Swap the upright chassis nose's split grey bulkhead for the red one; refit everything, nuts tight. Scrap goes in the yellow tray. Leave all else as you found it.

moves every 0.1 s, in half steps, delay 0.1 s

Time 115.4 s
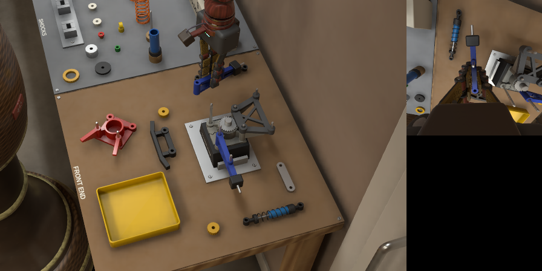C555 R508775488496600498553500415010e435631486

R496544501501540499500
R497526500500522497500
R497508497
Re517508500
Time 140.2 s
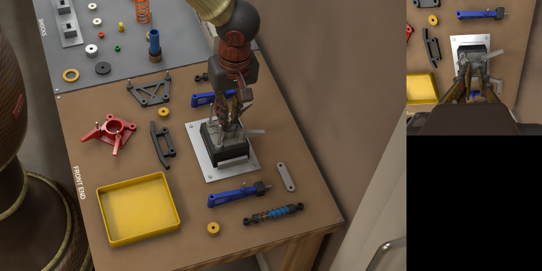C555 R517767456501600499596499530014e436632470

R494416500
R492420500500502500500
R482436501500508500500
R451458504500520500500
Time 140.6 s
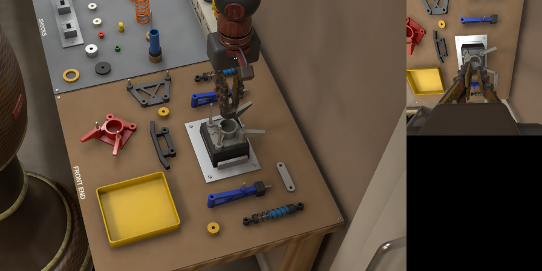C555 R516751457502600499596499528014e430623471

R415474509501534501500
R394488510501548501500
R387500512500558500500
R390510512500564500500
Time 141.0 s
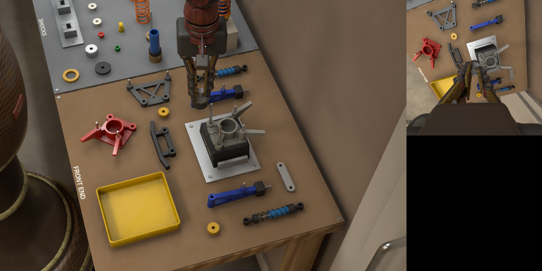C555 R498748459502600499600498500014e418613472

R391516513501568501500
R393522512503570503500
R394528510501570501500
R397534510501566501500e472488503
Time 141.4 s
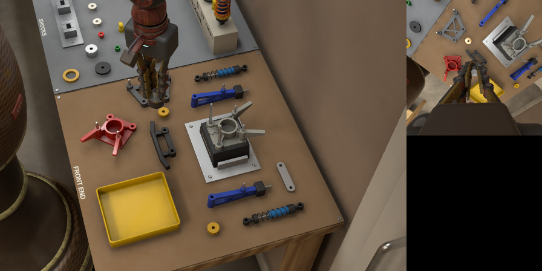C555 R475752462502600499587498452014e405607474

R400540510501560501500e482494501
R415546509501548501500e496506501
R434550507500534500500e507516499
R460540503500522500500e517518497
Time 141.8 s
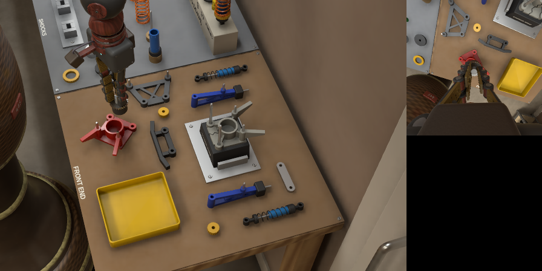C555 R456762464502600500561499421014e399605474

R482528501500512500500e521516499
R492514500
hold
R496496499500500500500
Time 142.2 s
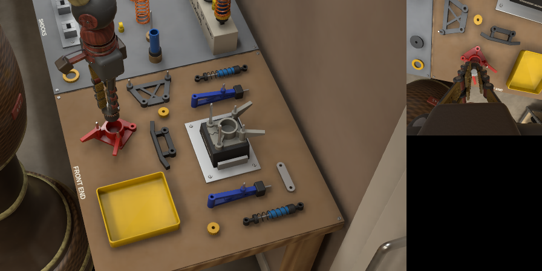C555 R452768464502600499555499417014e401607474

hold
R499496499
hold
R499502499
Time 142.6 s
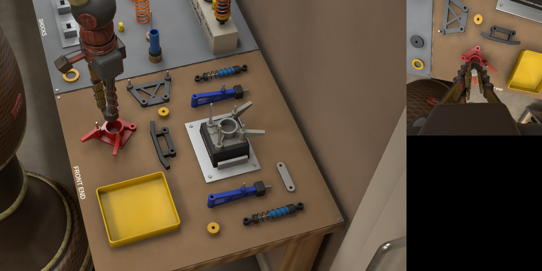C555 R452768464501600499555499416014e401607474

R499506499
R497508497
R499508496
R497508497
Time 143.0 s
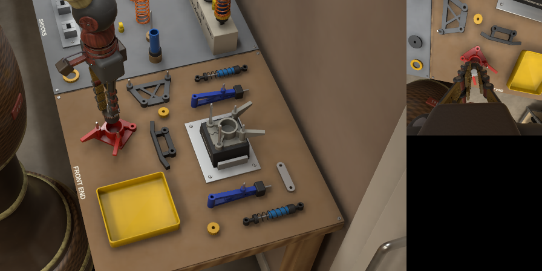C555 R452770464501600499555499416014e403608474

R499508499
R499508499
R499508499
R497508497
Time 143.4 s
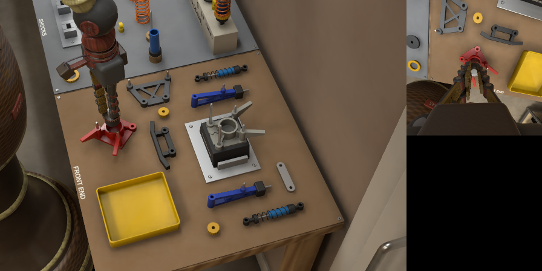C555 R452772464501600499555499416014e405610473

R497508497
R497508497
R500508497
R499508499
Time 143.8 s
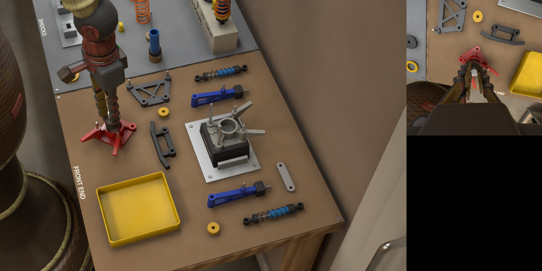C555 R452775464501600499555499416014e406612473

R499508499
R497508500
R496508499
R496508499
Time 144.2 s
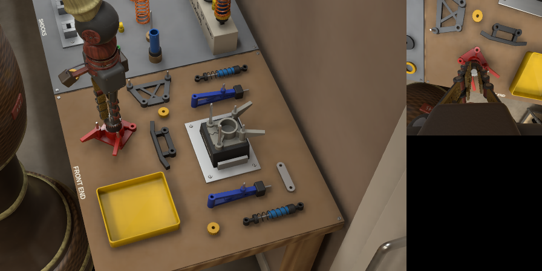C555 R452777464501600499555499416014e408613472

R499508499
R499508499
R499508499
R499508499
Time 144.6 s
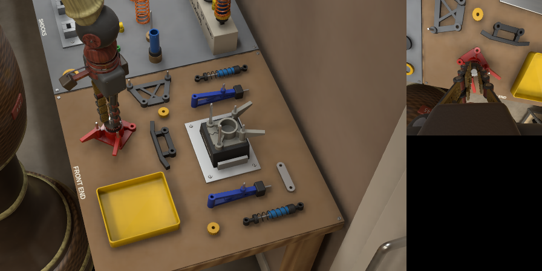C555 R452780464501600499555499416014e410615472

R497508500
R497508500
hold
hold
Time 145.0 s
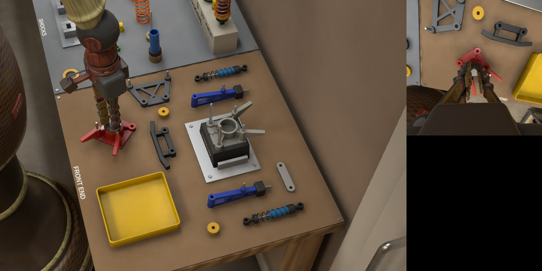C555 R452782464501600499555499416014e412617472

R497498497500500500513
hold
hold
hold
hold
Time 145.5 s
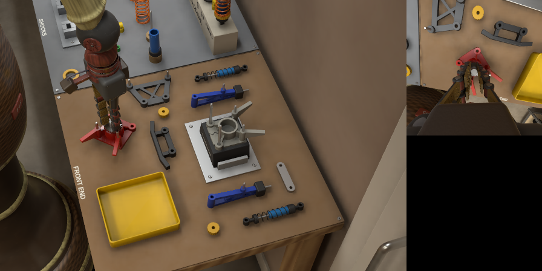C555 R452782464501600499555499416018e412617471

hold
hold
hold
R497474500
R500452500500498500529
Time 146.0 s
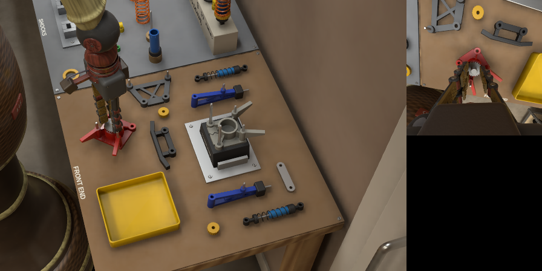C555 R452783463501600499555499416027e412617471

R511432497500492500500
R524426496500482500500
R552430493500470500500
R574440491501458501500
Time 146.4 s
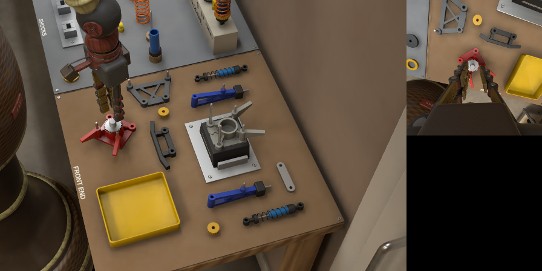C555 R455770463502600499560498420028e404609473

R588452488500448503500
R593460488500440500500
R593466488500436500500
R593470488500436500500
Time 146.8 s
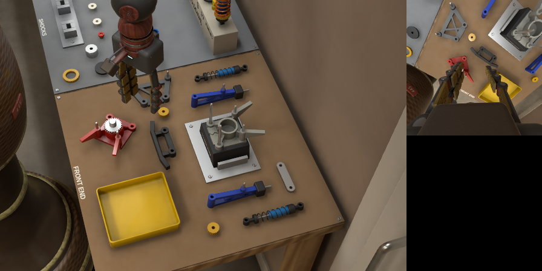C555 R473759462501600499585499448056e408609473

R593474488499436499500
R595480487500436497500
R598484487501440499500
R595488487501446499500
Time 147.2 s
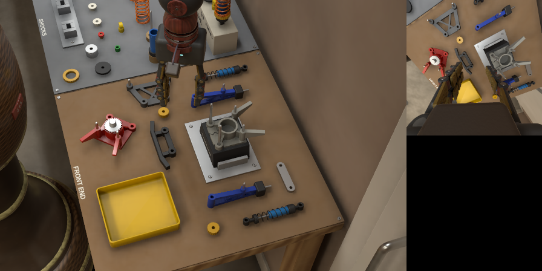C555 R494754459501600499600499493056e417613472

R586494490500458497500
R571502491500470497500
R548508494499482499500
R527510496500490497500
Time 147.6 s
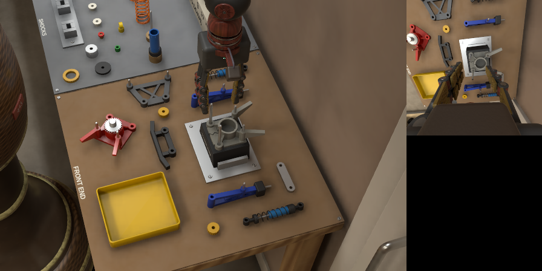C555 R513754457500600500597500525056e429622471

R508506497500496497500
R499500499
hold
hold
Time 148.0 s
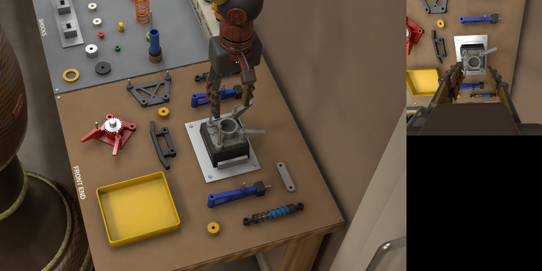C555 R516755457501600499595499530056e431624470

R499514499
R499534499
R497546497
R497546497
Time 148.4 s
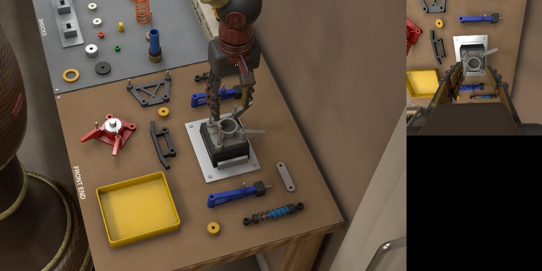C555 R516759457501600499596499530056e433626470

R496546499
R496546499
R499538499
R496530499501500499481
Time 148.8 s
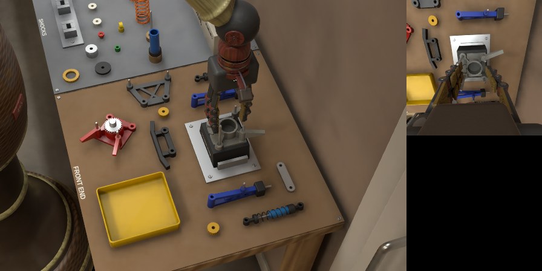C555 R517770457501600499596499530056e437632469

R497516500
R496506499
hold
hold
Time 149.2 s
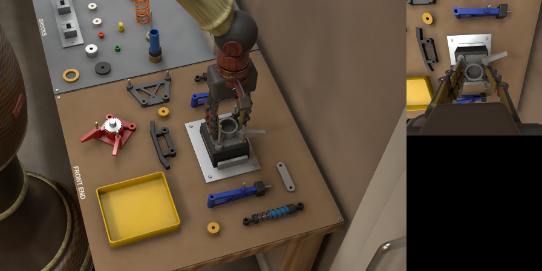C555 R517775457502600500596499529056e438635469

hold
R499496499
hold
hold
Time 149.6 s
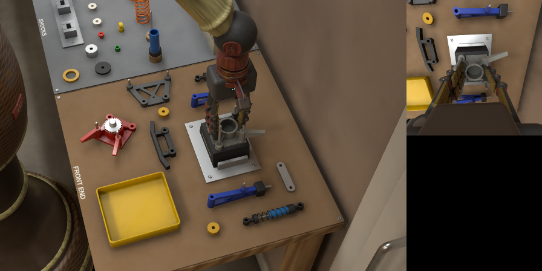C555 R516775457502600500596499530049e438635469

hold
R497478500
R497458500
R499444499500500500492
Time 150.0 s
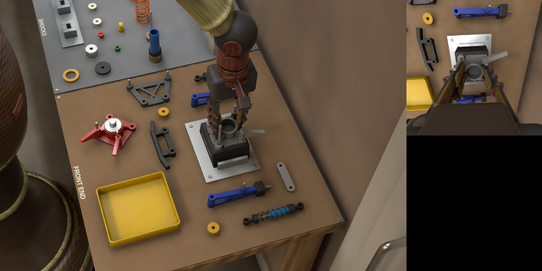C555 R516774457501600500596499529042e438634469

R497444497
R499444499
R499444499
R499442499
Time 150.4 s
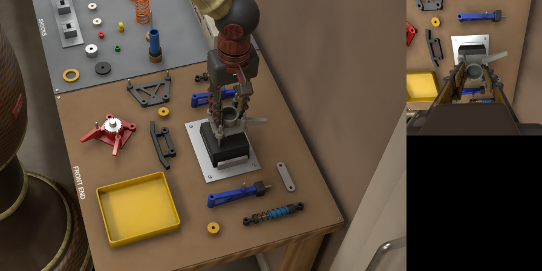C555 R516763457502600500596498530042e434628470

R497442497
R490450493
R482462484
R459478465
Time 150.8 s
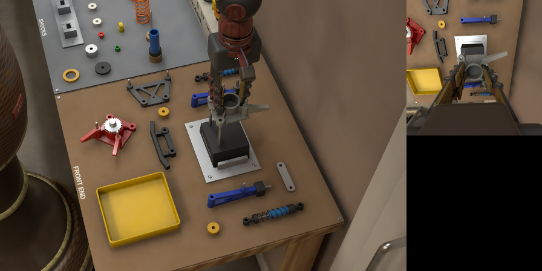C555 R516752456501600500596499530042e429622470

R438490446
R422502437
R418510432
R419518431
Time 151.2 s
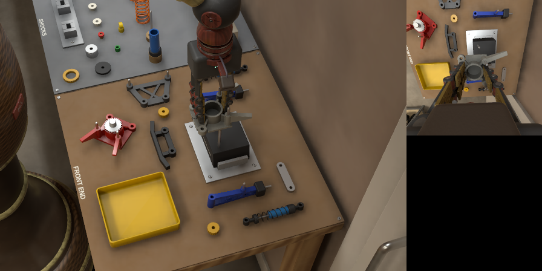C555 R505750447502600500596498530042e422617466

R422522434
R422526437499498501500
R422530437
R423534438
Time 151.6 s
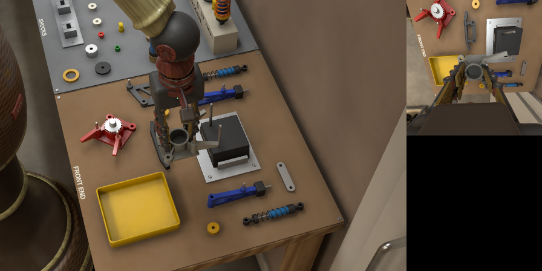C555 R488755432502600500595498530042e415614459

R425540439
R429546444
R435554449
R452556461
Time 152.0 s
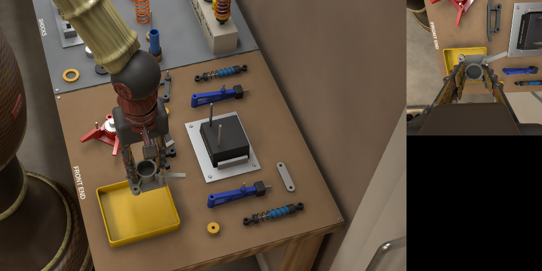C555 R472764419502600500595498530042e411616451

R466554475
R482540487
R490526496
R496510501500500500500
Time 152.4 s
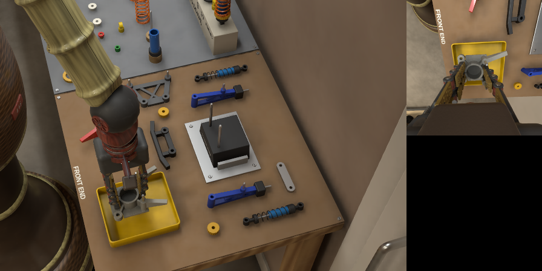C555 R465776412501600500595499530042e413621445

hold
hold
R499496501
hold
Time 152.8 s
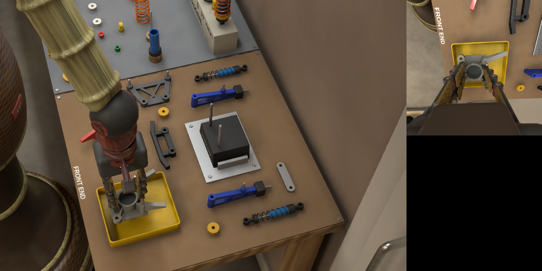C555 R464778412501600500595499530042e413622444

hold
R499496504
R500496506
hold
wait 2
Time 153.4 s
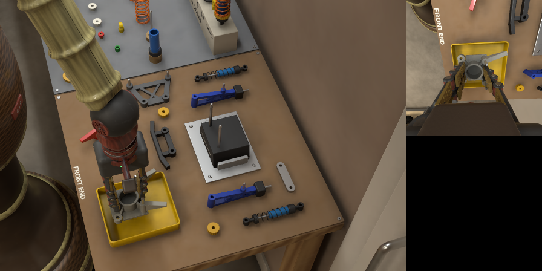C555 R465778412501600500595499530042e413622444

R499500501
R499504501
R499506501
R499508501
R499508501
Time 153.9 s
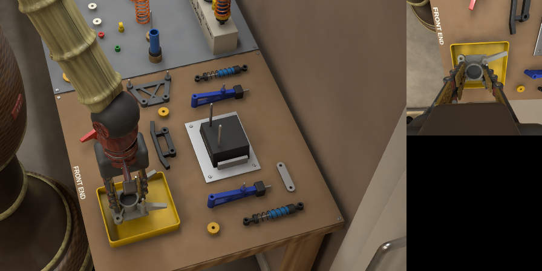C555 R465779412501600500595499530042e414623444

R500508500
R500506500
R497508500
R499508501
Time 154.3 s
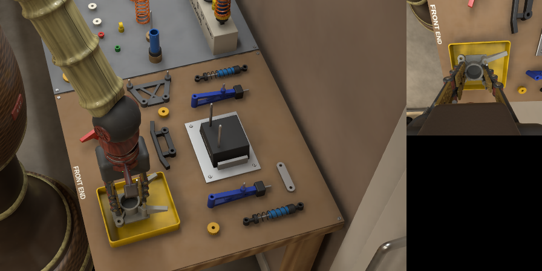C555 R465782412501600500595499530042e415625443

R499508501501500499500
R500506500
R500508500
R500506500
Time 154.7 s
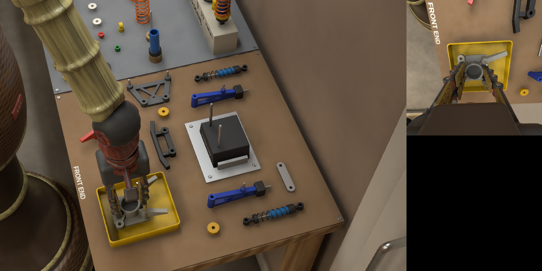C555 R465784412501600501595498530042e416627442

R499504501
R499502501
R497504503
R497502503
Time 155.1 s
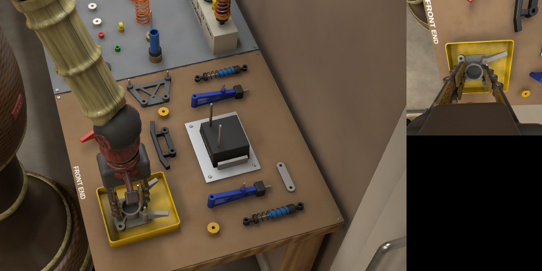C555 R465786411501600501595498530042e417628441

hold
hold
R497498503500500500514
hold
hold
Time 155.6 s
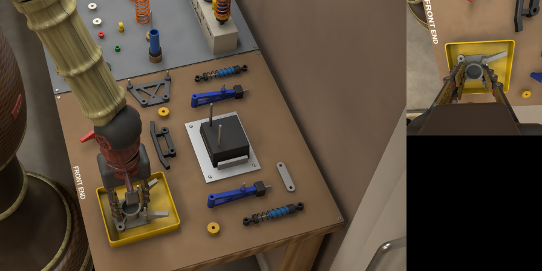C555 R465787411501600501595499530042e418629441

hold
R499496501
hold
hold
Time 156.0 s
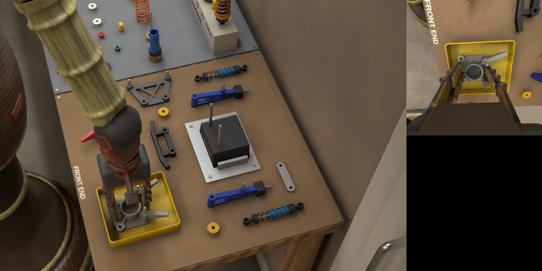C555 R465787412501600501595499530056e418629441

hold
R499472501
R499446504500504500500
R496430518499522499500
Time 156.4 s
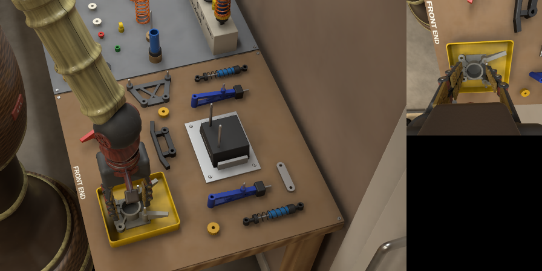C555 R465783411501600501595499530056e417628441

R487434538500542500500
R486448554500562500500
R483466562501576501500
R482480564501580501500
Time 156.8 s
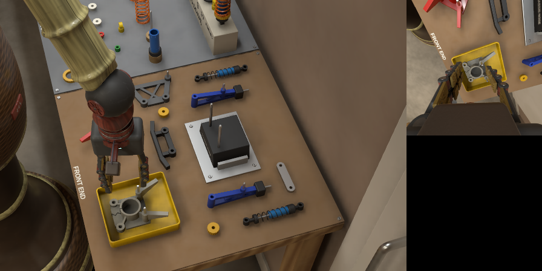C555 R463771420502600500600498495056e410617449

R483484559501580501500
R486488557501580501500
R485492555501582501500
R483494554501582501500
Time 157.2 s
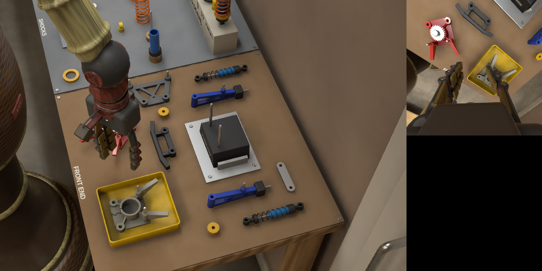C555 R460769433502600500580499439056e407613457

R483494554500580500500
R485496555501580499500
R483500557503582500500
R483502557501582501500
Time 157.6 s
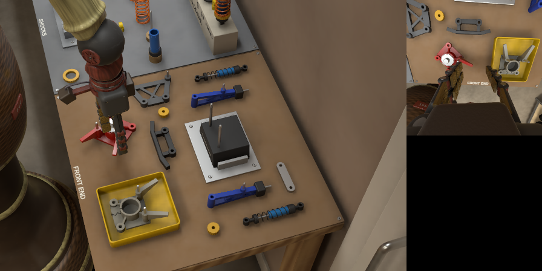C555 R457769445502600499531499405056e405610463

R483504559501580501500
R482508567501576499500
R479514567501570499500
R485518550503550500500
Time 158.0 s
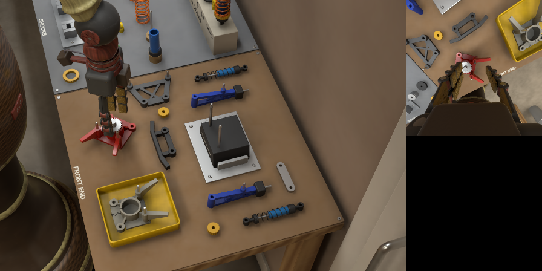C555 R454771458501600499474499403056e404609469

R490518530503530500500
R494512511501514499500
hold
hold
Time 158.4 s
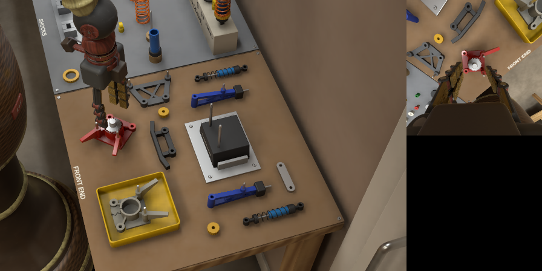C555 R452774464501600499456500410056e406611473

R499496499501500501500
hold
R500498500500500500500
hold
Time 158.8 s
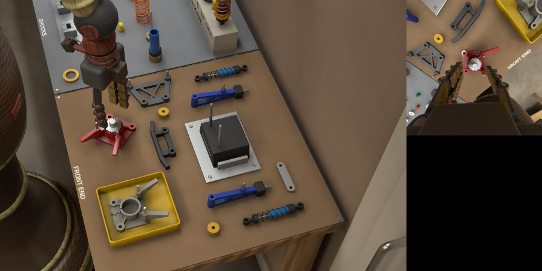C555 R452774464501600500455500410056e406611473

R496496499
R497498497
R500514497
R500532497500498500500
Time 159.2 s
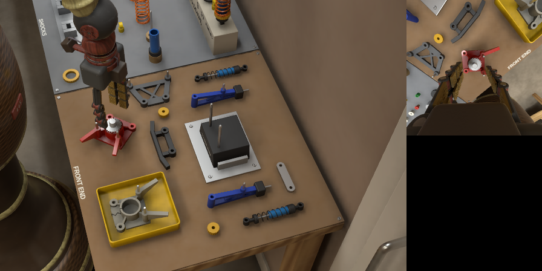C555 R452775464501600500456500410056e406611473

R500544497
R499544499
R497538500
R496530499501500499481
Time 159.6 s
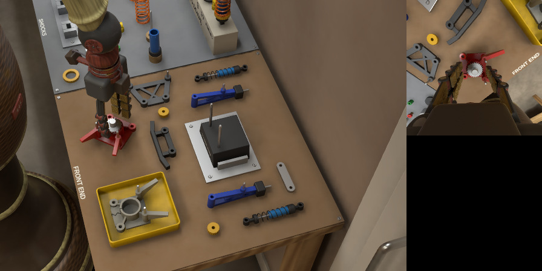C555 R453784464501600500456500410056e413617471

R499516499
hold
R497498500
hold
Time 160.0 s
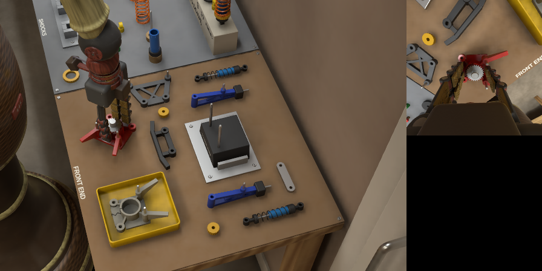C555 R453788464501600500456501410048e416621470

hold
R499498499
hold
R499498499500500500491
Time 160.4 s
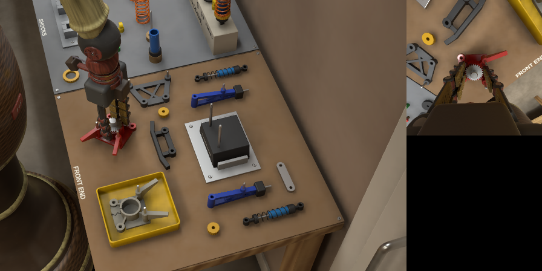C555 R452788464501600500456501410042e416621470

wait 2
R499474499500496500500
R503446497500488500500
R521418496499466499500
R541408496500444500500
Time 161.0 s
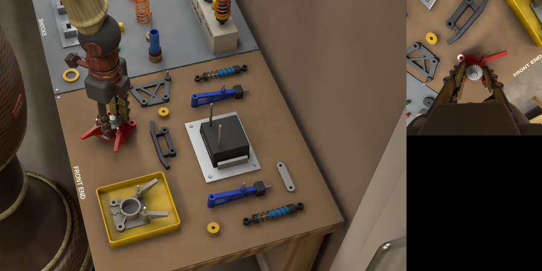C555 R453783464501600500460501408042e413617471

R558416493499428501500
R568432491499422501500
R568446491500420500500
R566454493501420499500
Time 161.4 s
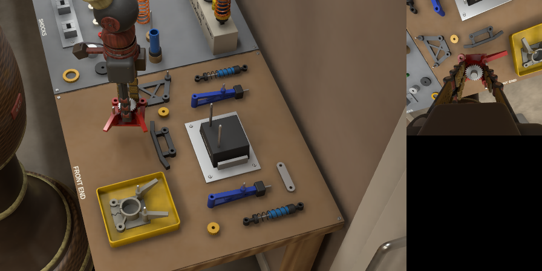C555 R464766463501600500508500400042e407610473

R562460491499422499500
R562462491499422499500
R562464491500420500500
R565468491501420499500
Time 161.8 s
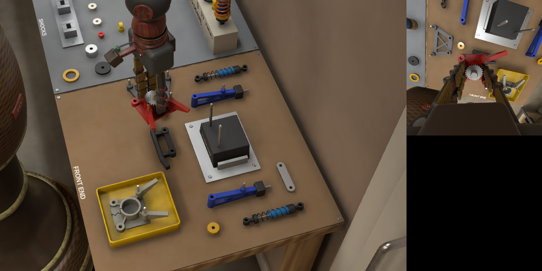C555 R478758461501600500562499421042e410610473

R568472491500420497500
R571472491499420499500
R576472491499420499500
R583476490501422499500
